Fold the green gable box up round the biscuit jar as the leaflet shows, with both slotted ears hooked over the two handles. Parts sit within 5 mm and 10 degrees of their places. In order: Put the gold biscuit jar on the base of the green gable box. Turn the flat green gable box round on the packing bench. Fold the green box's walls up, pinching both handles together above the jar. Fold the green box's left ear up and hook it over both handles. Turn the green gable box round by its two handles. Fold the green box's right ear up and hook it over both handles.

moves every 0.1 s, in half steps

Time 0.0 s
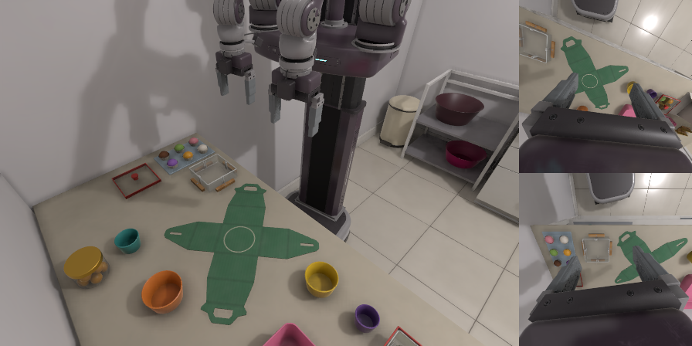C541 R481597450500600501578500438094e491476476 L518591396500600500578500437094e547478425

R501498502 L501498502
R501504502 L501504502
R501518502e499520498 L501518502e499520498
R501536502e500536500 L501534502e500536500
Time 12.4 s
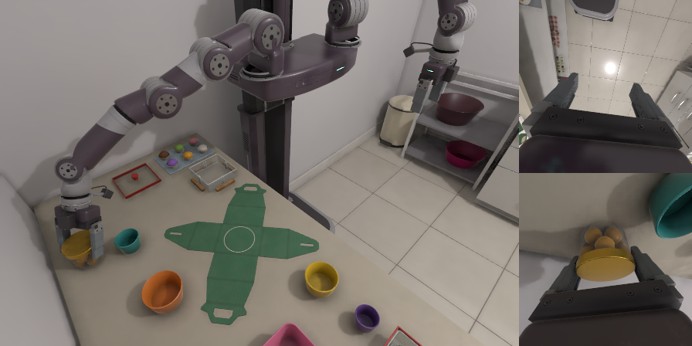C541 R377660359490589456598500479087e436579419 L620607445500600500578500562094e599494480

R502474501
R506450502500498500500
R530428501500490500500
R562422502500482500500
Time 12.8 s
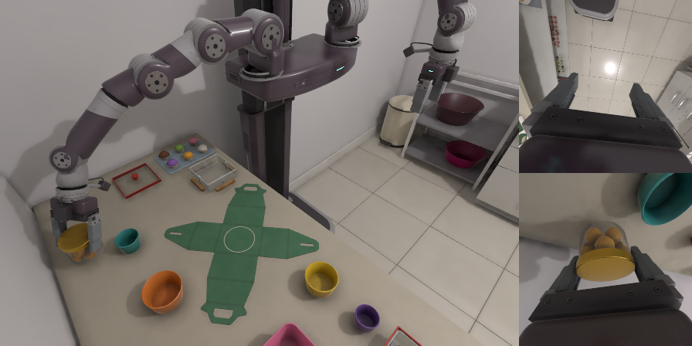C541 R379652359491589455598500481087e434564417 L620607445500600500578500562094e599494480

R592424503500474500500e517366488 Le497500500
R611436500501466498500e529384489 Le496500502
R620446499501462498500
R625450499501460498500
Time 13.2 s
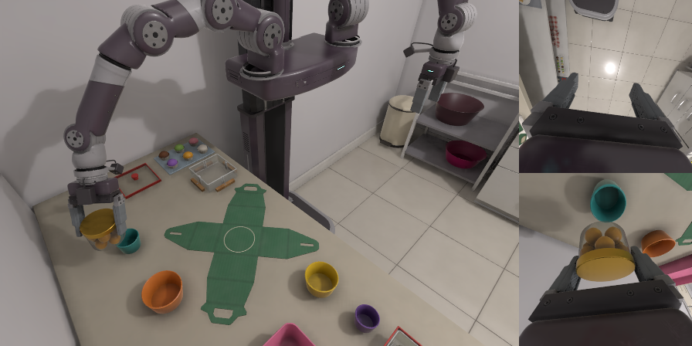C541 R403637359502589454600501506087e440539415 L621607445500600500578500562094e599494480

R627450500501458498500
R627450500501456498500
R627452500500456497500
R627452500500456497500
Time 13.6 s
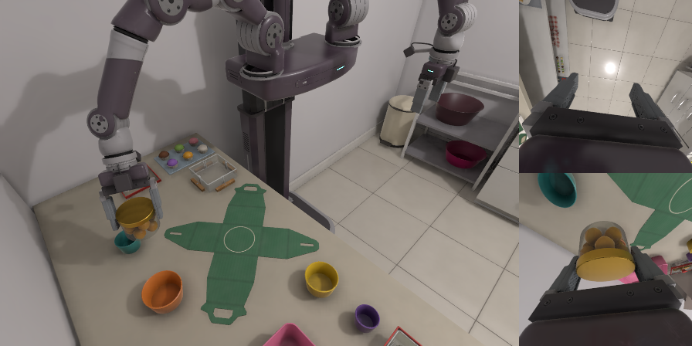C541 R429627358516589457593501536087e451524414 L621607445500600500578500562094e599494480

R626452501501456498500
R626450501501456498500
R627450503501456498500
R627450503500458497500
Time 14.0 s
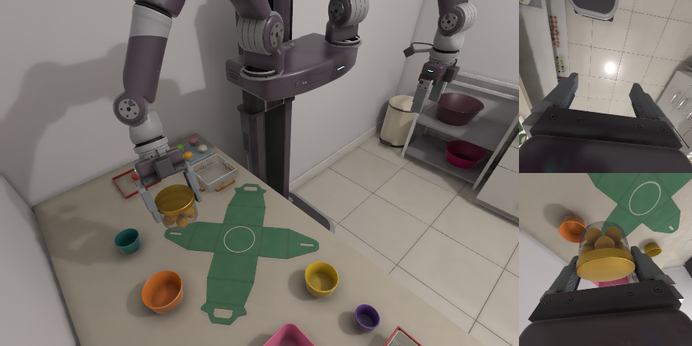C541 R455618358527589465578501562087e463513413 L621607445500600500578500562094e599494480

R626450501500458497500
R624450503500456497500
R626450504501456498500
R623450504500460500500
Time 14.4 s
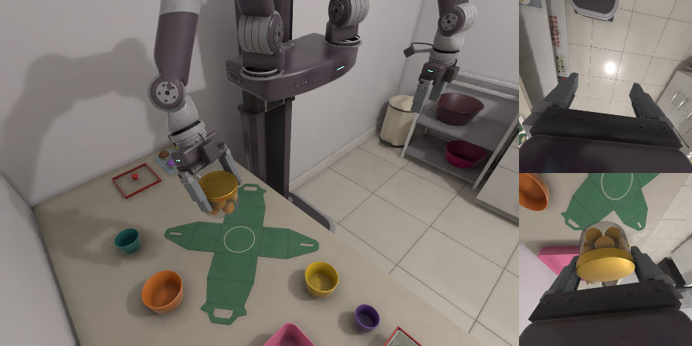C541 R480608358537589475557500582087e476504414 L621607445500600500578500562094e599494480

R616454504498464499500
R602458503500466497500
R579466503500474497500
R556474503501480498500
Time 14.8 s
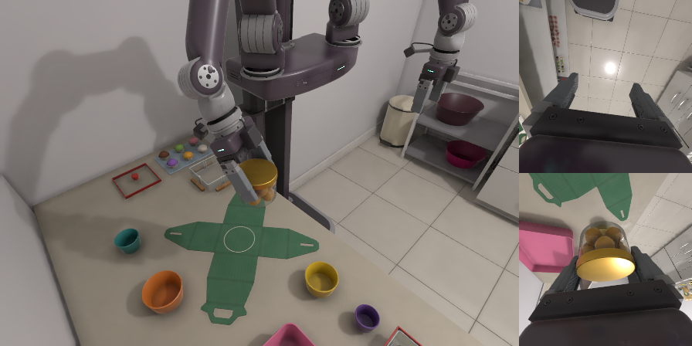C541 R499601358542589482538500592087e487499415 L621607445500600500578500562094e599494480

R530484503
R510492503
hold
hold
B500500499
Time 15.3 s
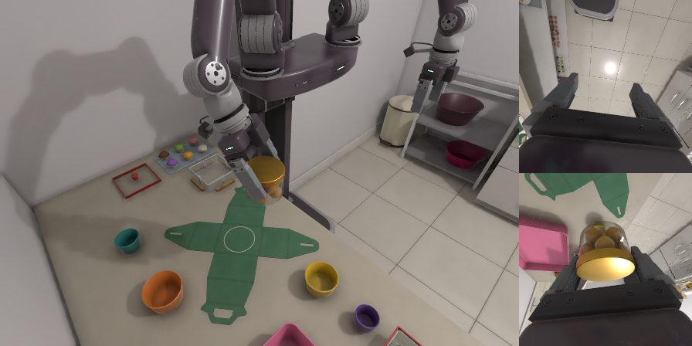C541 R501600358543589484535500594087e489498415 L621607445500600500578500562094e599494480

B501503492
B503509479
B505516463
B507522449
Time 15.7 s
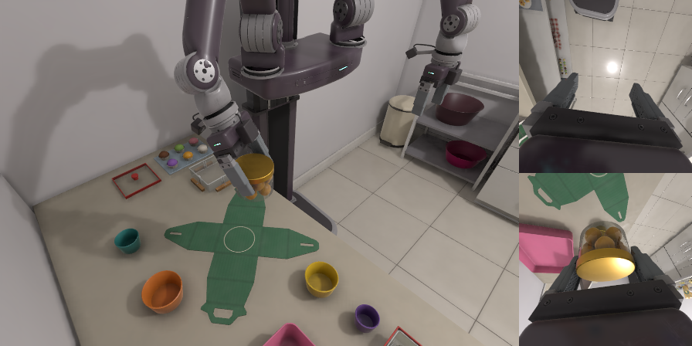C541 R495600362541589481542499591087e487498418 L620607439500600500583500556094e601494477

B509526438
B510529431
B511530427
B511530427
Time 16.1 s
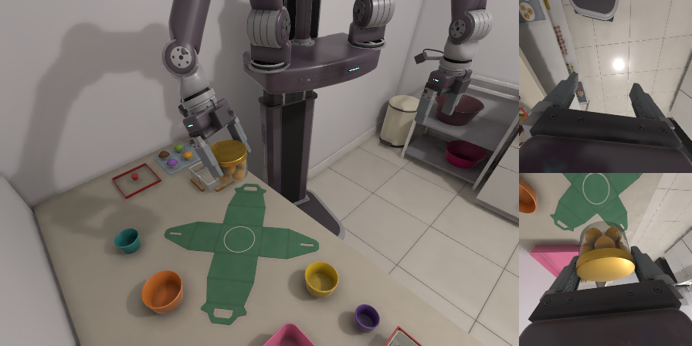C541 R480600376537589473560500580087e484498431 L619607426500600500592500538094e606494467

B511528431
B509525438
B507521449
B505516462
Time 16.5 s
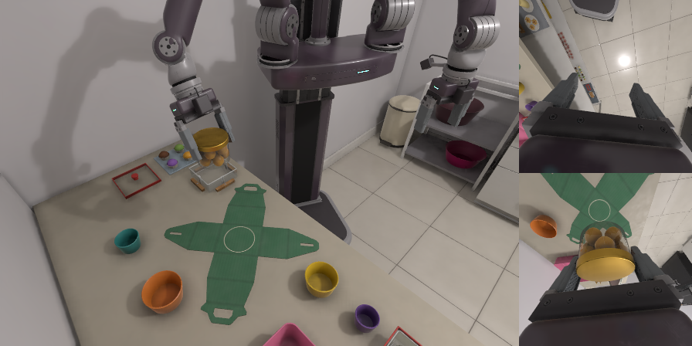C541 R470600388531589467573500569087e482498444 L615607414500600501598500522094e610494457

B503509477
B501503489
B501500488
B503500475
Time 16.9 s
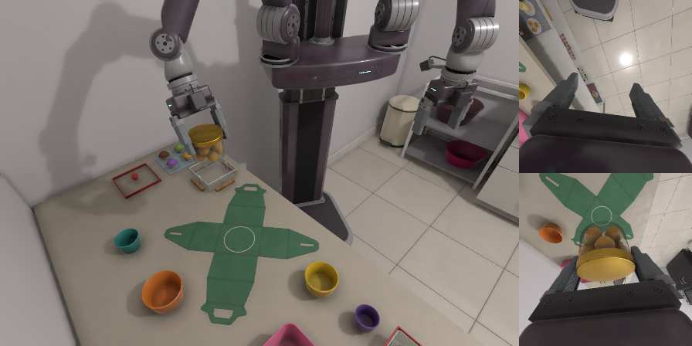C541 R466600392530589466576500565087e482498447 L612607412500600500598500517094e610494453

B505500459
B507500445
B508500436
B508500429
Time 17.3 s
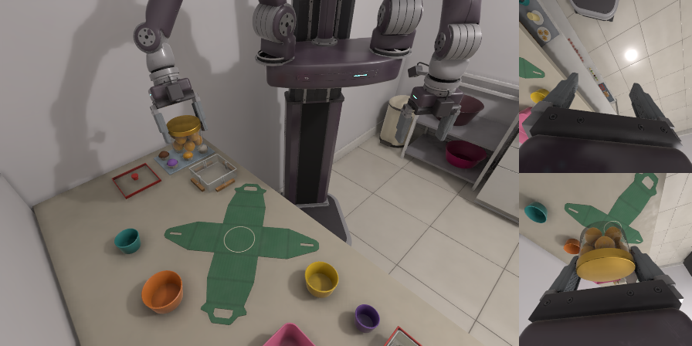C541 R449600406524589461586500552087e474498456 L596607401500600500600500501094e602494444

B508500426
B508500427
B508500432
B507499441
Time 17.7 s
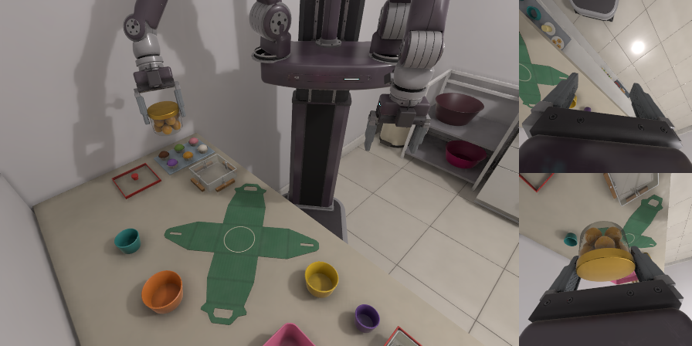C541 R431600427516589457594500533087e467498471 L574607392500600500598500480094e588494432

B506499452
B504500466
B502500482
hold
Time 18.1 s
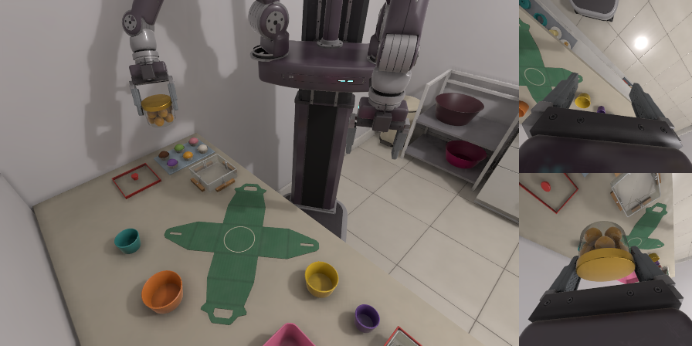C541 R425600436512589456597499525087e464498479 L564607389500600500596500472094e580494428

hold
hold
hold
L497502503500498500494
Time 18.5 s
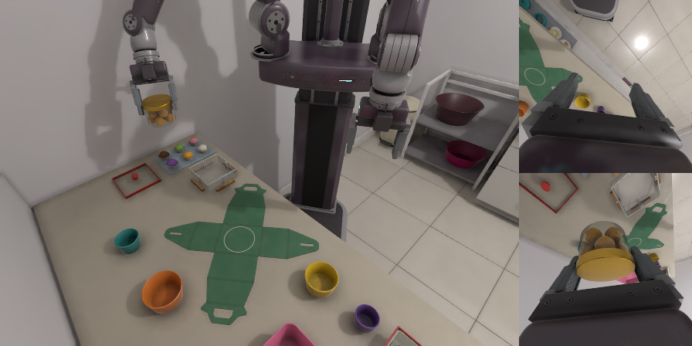C541 R425600436512589456597500525087e463498479 L565607389500600500596500472090e580494428

L476514511500484500500
L448528522500466500490
L420542532500450500500
L401554540499440502490
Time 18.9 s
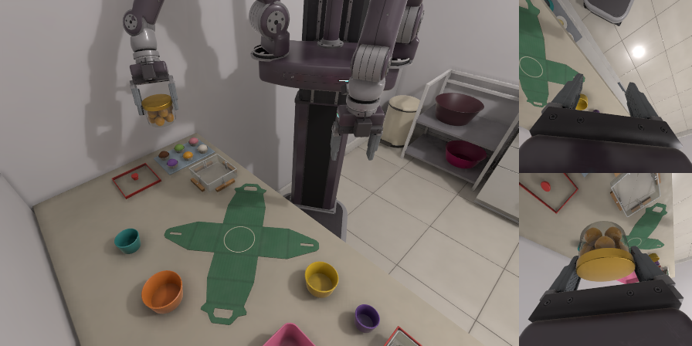C541 R425600436512589456597500525087e463498479 L552614394501600501600499499068e573497427

L393560547499434502500
L392558551501432502490
L395558553501432502500
L397558554499432502489
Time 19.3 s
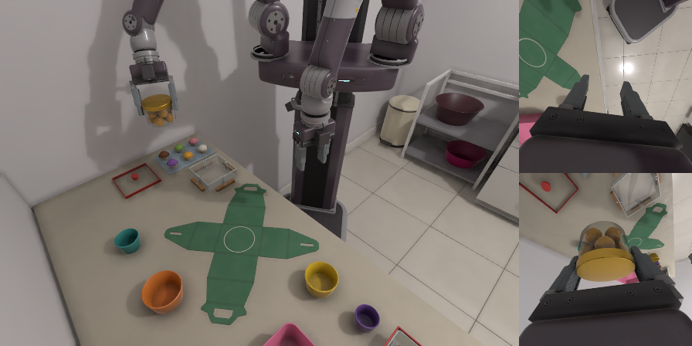C541 R425600436512589456597500525087e464498479 L532625403501600500591499541058e556508428

L398558556499432502500
L396558558499430504490
L397558560499432504500
L400558562501434504491
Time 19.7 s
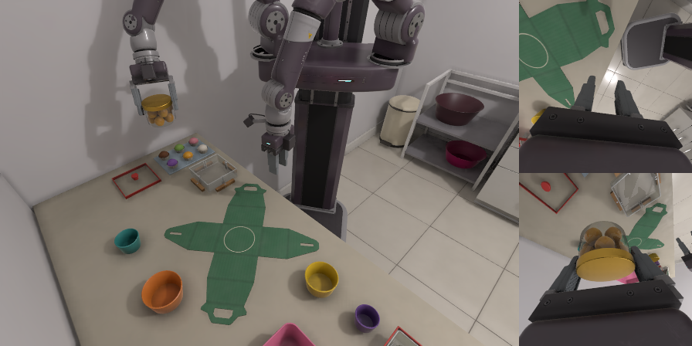C541 R425600436512589456597500525087e464498479 L508639416501600500556500583028e541521434

L404558562501434502500
L410556561499438502496
L431554550499452502500
L454550535501468504500
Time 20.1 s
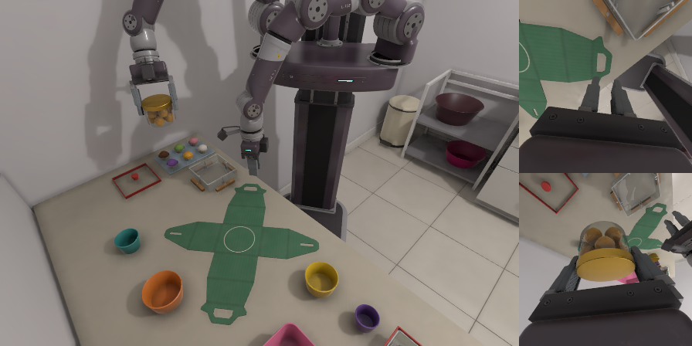C541 R425600436512589456597500525087e464498479 L491651427501600500519500598024e529536442

L476540518501482504500
L493530506
L501516502
hold
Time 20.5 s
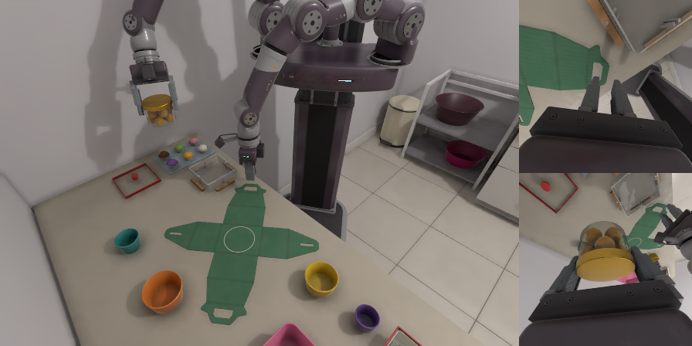C541 R425600436512589456597500525087e464498479 L489657428501600500514500599024e527543443

L502498501
hold
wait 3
L504496501
hold
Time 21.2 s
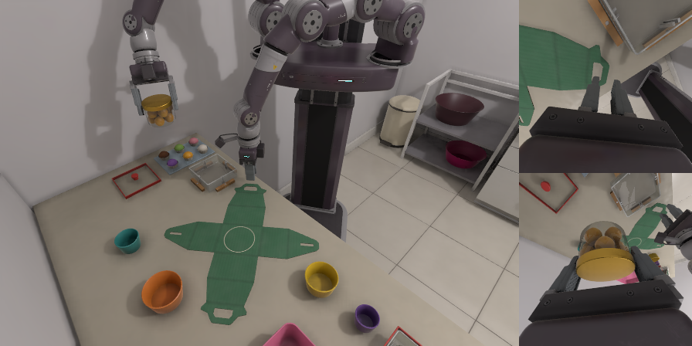C541 R425600436512589456597500525087e464498479 L489657428500600500514500599024e527543443

hold
hold
L499516502
L496534501
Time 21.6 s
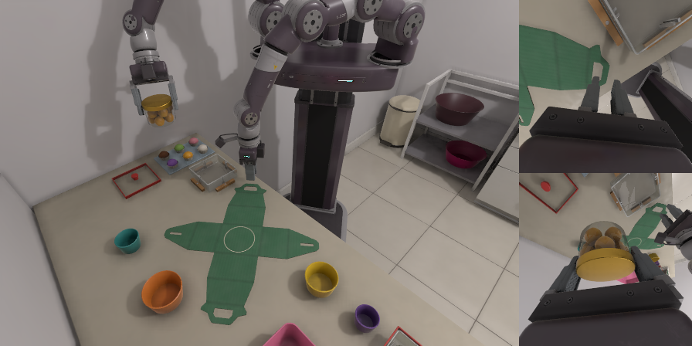C541 R425600436512589456597500525087e464498479 L489657428500600500514500599024e527544443

L496544501
L498540501
L500530500
L502518501
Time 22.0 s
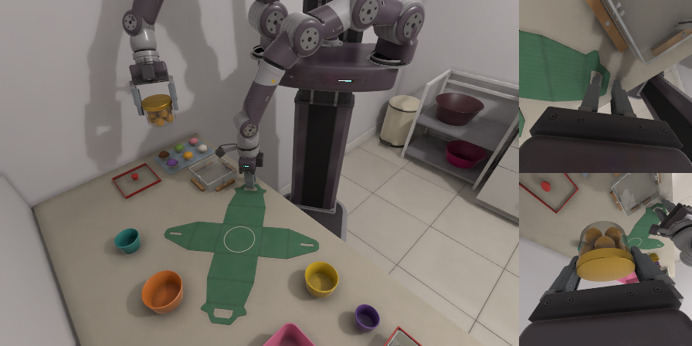C541 R425600436512589456597500525087e464498479 L488666428501600500514500599024e526552442

L502508501
hold
hold
L502502501500500500484
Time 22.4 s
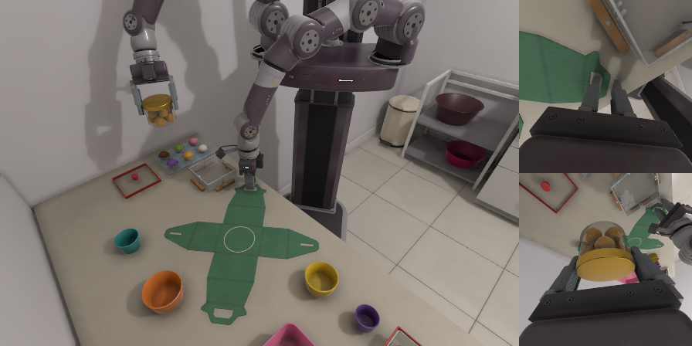C541 R425600436512589456597500525087e464498479 L488667428500600500514500599024e526553442

hold
hold
hold
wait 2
L501480498492500502500
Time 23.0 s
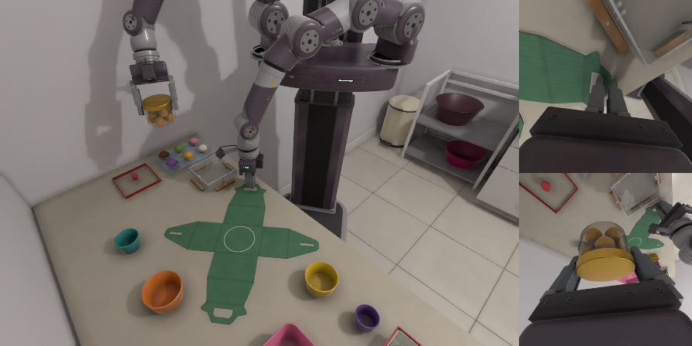C541 R425600436512589456597500525087e464498479 L488667428500600500514500599011e526553442

L500458492484500503500
L497446490482500501500
L498450492484500501500
L500454494484500503500
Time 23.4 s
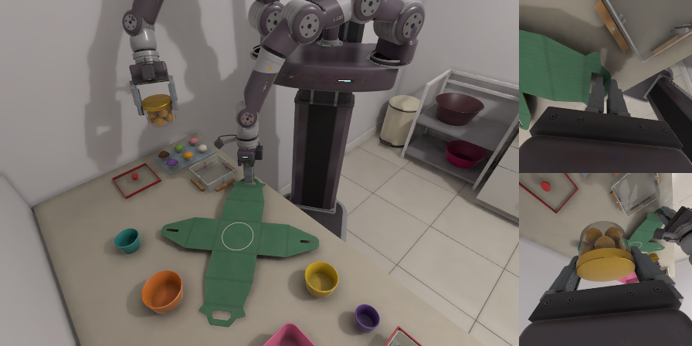C541 R425600436512589456597500525087e464498479 L487658426498599489514511598011e526544445

Re498500501 L498452492484500503500e519476521
L503438491490502501500
L513418488496506499500
L537404485501520498500
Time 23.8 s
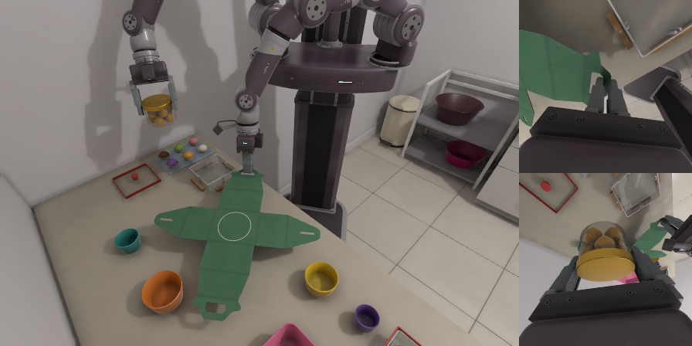C541 R425600436512589456597499525087e464498479 L487645424496598482516518597011e531534448

L564402483505534496500
L588416480507546496500
L603436475509552495500
R519504486 L609454467507556494500
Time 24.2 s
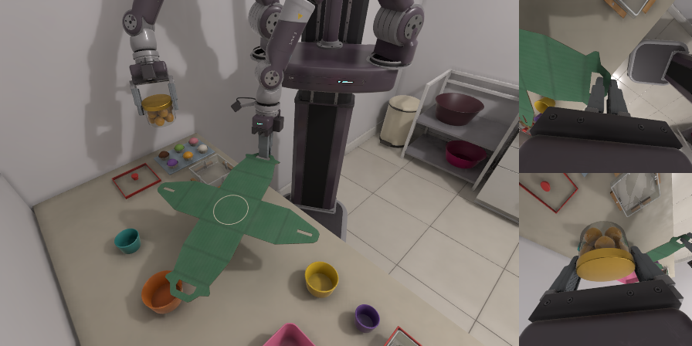C541 R425600436512589456597499525087e464498479 L503628419493599488545514588011e544514444

R540516465500498500500 L607472459505558494500
R562528442500494500500 L604490450503558495500
R577536424498492501500 L600504438501558498500
R588542417498492501500 L596520429499558498500
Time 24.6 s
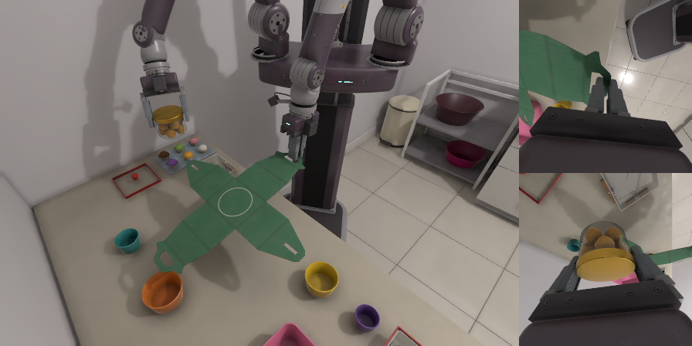C541 R436606425513589457596500529087e467500472 L524625409491599494578511562011e556508435

R592544418500492500500 L591534420498558501500
R593546422500492500500 L585550414495558506500
R595550426498490501500 L576562406495558510500
R595552427498490501500 L569574402495558510500
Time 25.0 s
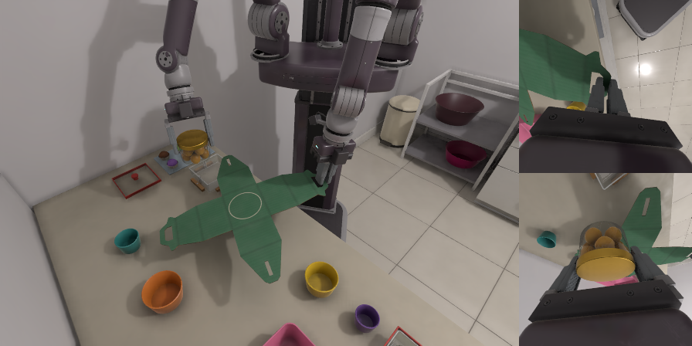C541 R455616408515589458594500535087e472506460 L541635391485599498596515524011e567517421

R594554430498490499500 L558580401495558512500
R594558430498490499500 L546582405496556507500
R596558431498488499500 L532580411496550501500
R596560438498488501500 L518574428495542491500
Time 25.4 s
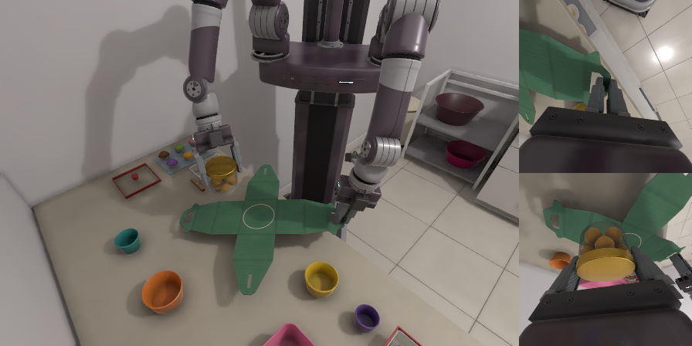C541 R471627395518589459591500540087e480517448 L550650374481598503597520489011e575538407

R595562442498488501500 L509566445492534481500
R590564452499488498500 L500554466491524478500
R578558466499490498500 L497540484492512481500
R543532485498494499500 L497520497
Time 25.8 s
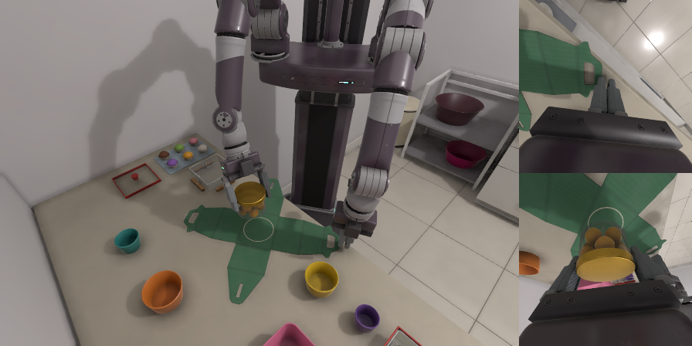C541 R492643382522590461587500549087e489530438 L551664363495600503594506466006e571552403

R514506498
L499498502498500499500
hold
hold
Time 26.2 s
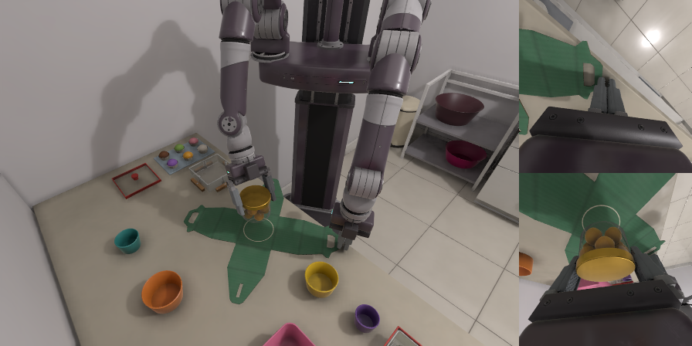C541 R493644382523589460587500550087e490532438 L550665363496600502594504466006e570553403

hold
L491494517499490496518
L482490530498482492500
L485492525498486492500
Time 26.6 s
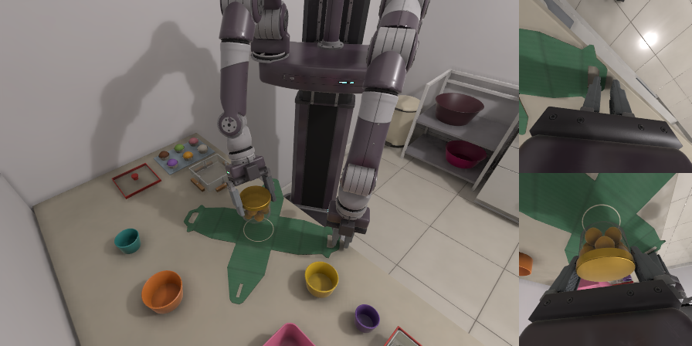C541 R493644382523589461587500550087e490532438 L548664366499600501596501472024e567551405

L493502511
L501512504
L502518501
L502518501
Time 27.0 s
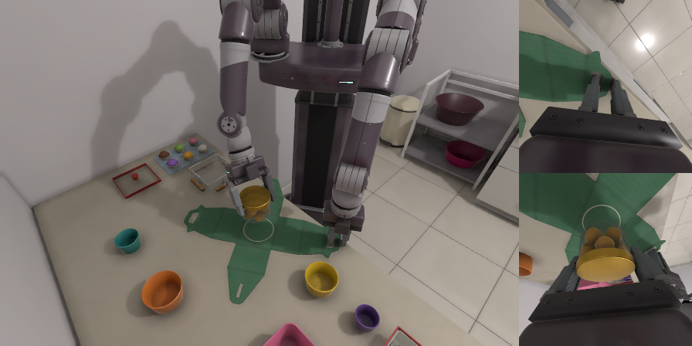C541 R493644382523589460587500550087e490532438 L548666367501600500597500474024e566553405

L501512502
hold
L501506504500500500485
hold
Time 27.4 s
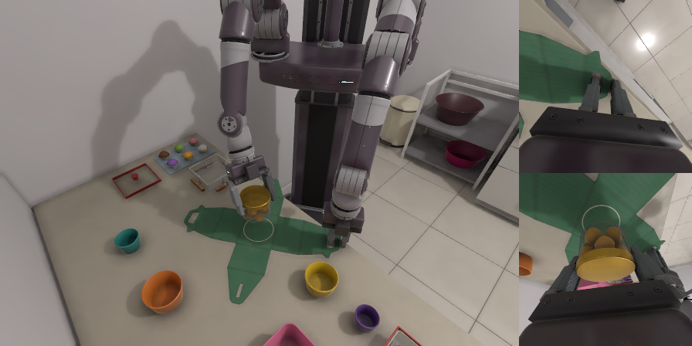C541 R493644382523589460587500550087e490532438 L547667367500600500597500474022e566554405

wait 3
L503506503500500500496
hold
hold
R504500501 L502500499
R510504499 L503494497500502500500
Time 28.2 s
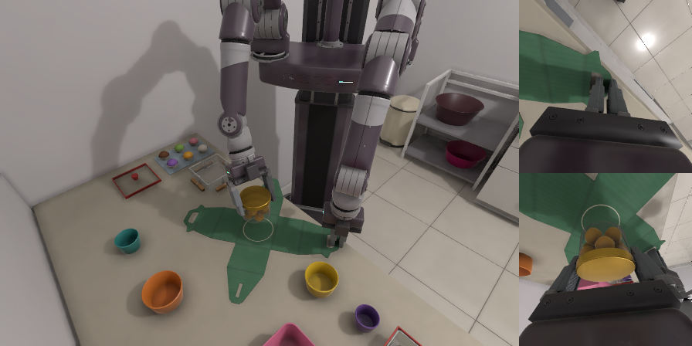C541 R493644382523589460587500550087e490532438 L547667367500600500597500474011e566554405

R518510497 L507492489500506500500
R524512495 L512492486500510500500
R524514495 L512496486500512500500
R522512496 L511500486500510500500
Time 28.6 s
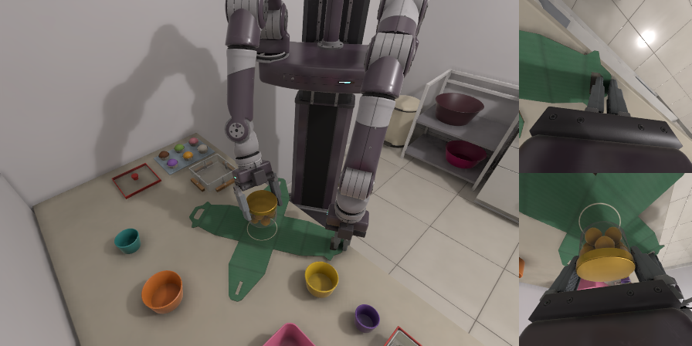C541 R498648380523589461587500550087e493535437 L549666364500600501595500467011e567554404

R516508497 L508504491498508501500
R510506499 L503504497
L502502499
hold
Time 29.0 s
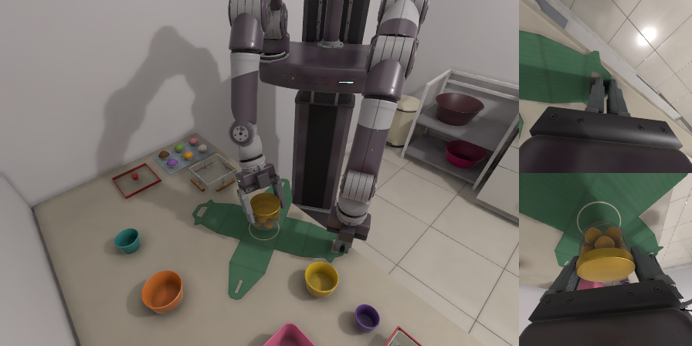C541 R500649380523589460587500550087e494537436 L550667363500600500594500465011e568556403

R501496502
hold
R501500502
R499512502
R495526504
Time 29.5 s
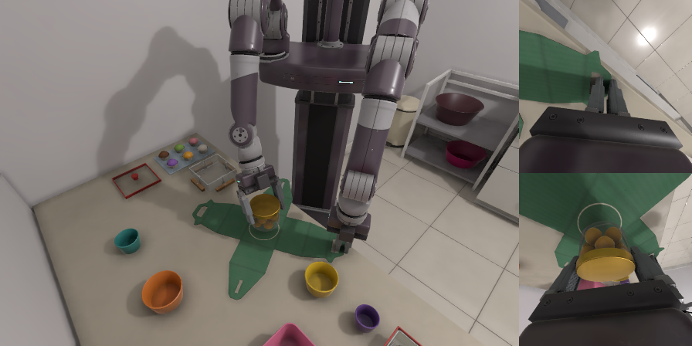C541 R499651380523589461587500550087e494538436 L550667363500600500594500465011e568556403

R495532504 L501500502
R496530501
R499524502 L501500502500500500500
R499516502
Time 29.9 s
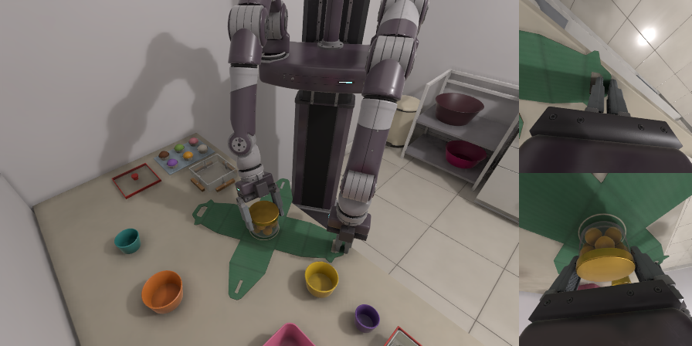C541 R499657380523589461587500550087e493544435 L550667363500600500594500465011e568556403

R501508502
R501506502
hold
R501498502
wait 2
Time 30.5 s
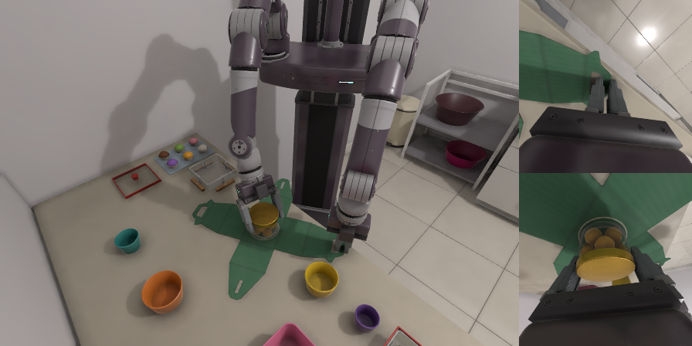C541 R499659380523589461587500550087e493546435 L550667363500600500594500465011e568556403

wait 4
R501498502500500500510 L501500502500500500512
hold
hold
hold
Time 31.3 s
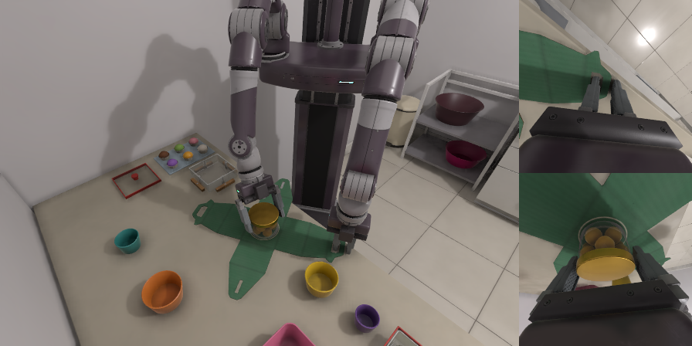C541 R499659380523589461587500550094e493546435 L550667363500600500594500465023e568556403

R500486506 L501494502
R497466509 L501486502
R494444514 L501474502
R493432519 L501464502
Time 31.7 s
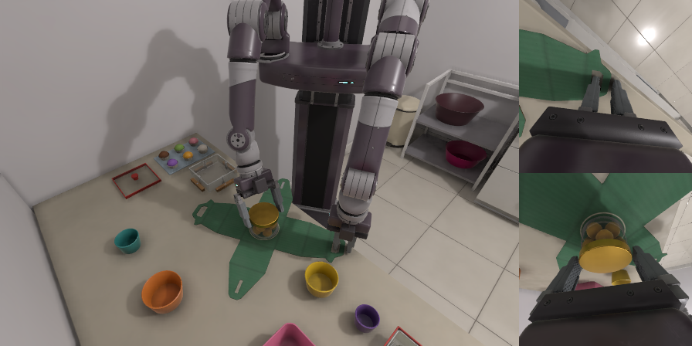C541 R498653381523589460587500550094e493540437 L550665363500600500594500465023e568553403

R483434520 L501468502500514500508
R468450520500500500500 L501480504500538500500
R446470521 L501492502500558500512
R420488526 L500496500500566500500
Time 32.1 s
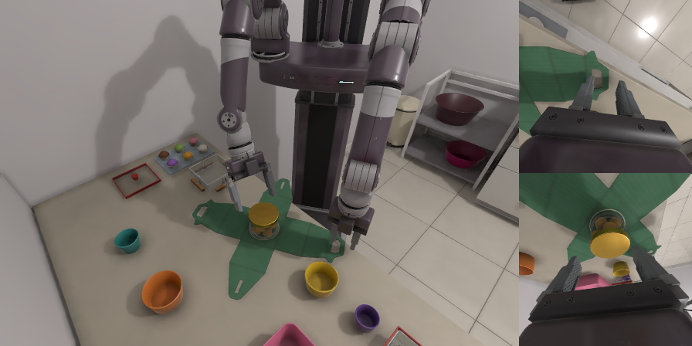C541 R491642385523589460587500550094e489530441 L550660363500600500583500444040e568549404

R400502530504508501500 L501496502500570500508
R390512531513520500500 L501494504500570500500
R396520529523538499500 L501494504500570500508
R411530525532554501500 L501494502500570500500
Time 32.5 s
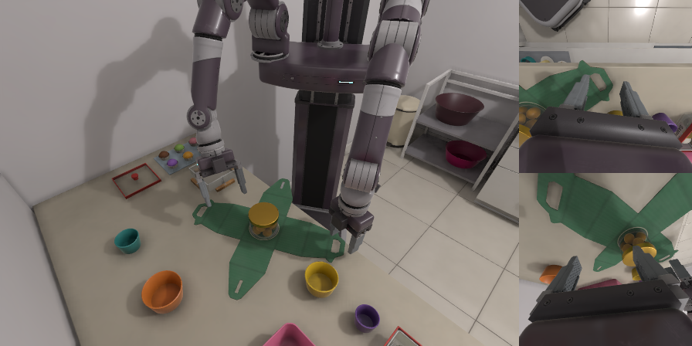C541 R470644391518592465593496537094e476530441 L550660363500600500545500411056e568549404

R432534518538564501500 L501494502500568500509
R446534516538566501500 L502496501500566500500
R457534515535562500500 L502496501500562500507
R460534514534558500500 L501494504500560500500
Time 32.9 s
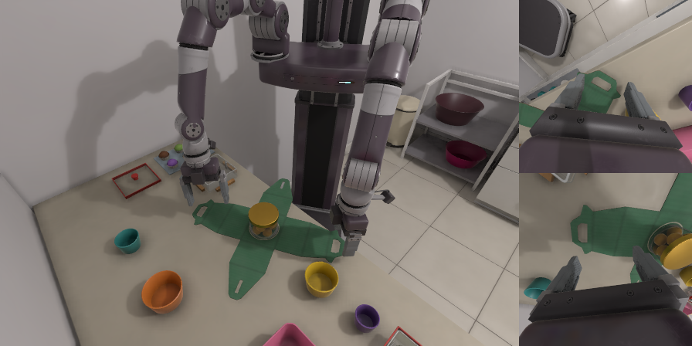C541 R458650394508598482600491497094e470533432 L550659363500600501503501400073e568548404

R466532512528548502500 L501494504500554500503
R478528509518532503500 L501496504500542500500
R491522505509516503500 L502496501498526501500
R499510502 L502498501498512501500
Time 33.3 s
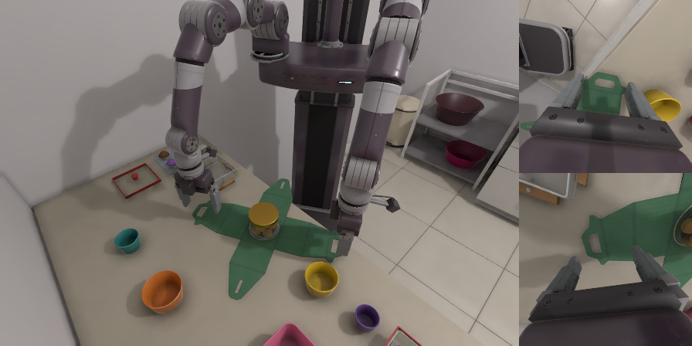C541 R452658396504600498594495466094e468540429 L550658363500600500467500406075e568547404

L502498501500504500500
hold
R502498501500500500500
hold
hold
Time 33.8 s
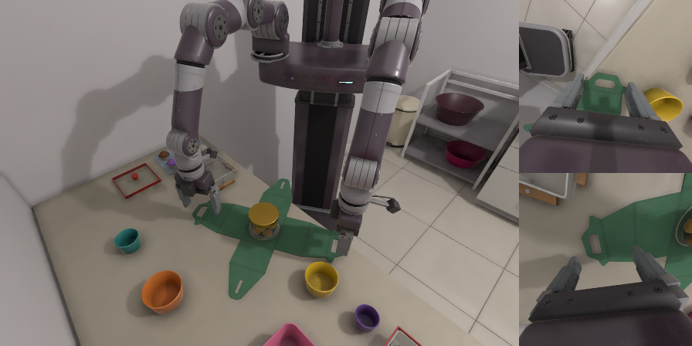C541 R452658396504600498594496466094e469541429 L550658363500600500466500406075e568547404

R504514501 L502514499
R508530500 L505530496
R508538500 L505540496
R506534498 L503536497
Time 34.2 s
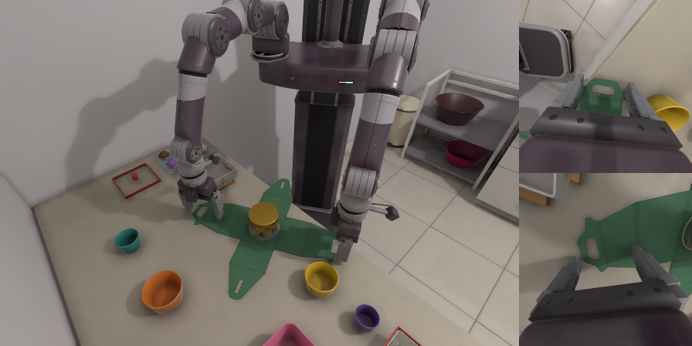C541 R453664395504600499594496466094e469546428 L550665362500600501466501406075e568553403

R502526501 L502528499
R502516501 L502516501
hold
L503506503
